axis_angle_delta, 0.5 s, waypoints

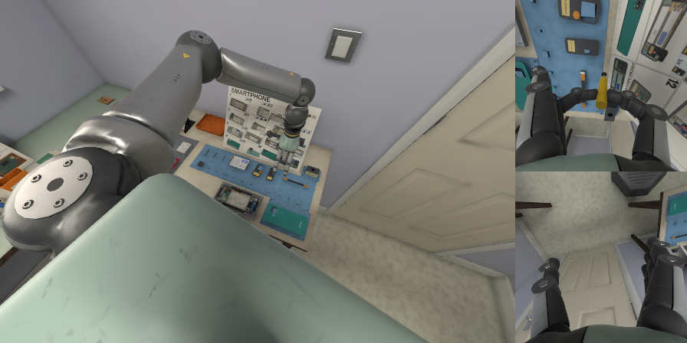R 396 -398 1213, 0 0 -100, 0 100 0, 126, tips 0 -75 145, 23 74 147, 0 74 147, -23 74 147. L 558 179 888, -3 -1 -100, 98 18 -3, 7, tips 0 15 129, 23 -84 143, 0 -10 131, -23 -79 145. Base. Head 33 58. Camera 112 37 1499, 44 29 -85, 55 -84 0

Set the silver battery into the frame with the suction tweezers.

right position: 0.0 0.0 0.1; rotation: -0.95 -0.32 -0.01 0.1
left position: -8.5 18.8 -1.1; rotation: 0.18 0.98 0.01 0.4; gripper: 0.0; thumb: 0.0 -2.0 -1.5; index: 0.0 -0.5 -0.3; middle: 0.0 3.1 -2.7; ring: 0.0 0.0 0.0
base: 0.0 0.0 0.0
